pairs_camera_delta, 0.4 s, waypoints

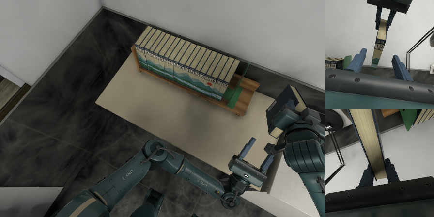R 389 -2 555, 44 -49 75, -84 -51 17, 27. L 329 126 628, 48 -86 -16, 85 50 -15, 62. Base. Camera 1695, -7 -38 -92

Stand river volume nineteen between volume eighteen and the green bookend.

R: position x=-1 y=+1 z=-1 rotation rx=+0.3 ry=+0.1 rz=-0.1 grip=-27 | L: position x=+32 y=-65 z=-14 rotation rx=-0.1 ry=+0.4 rz=+0.6 | base forward=+0 left=+0 turn_left=+0.0
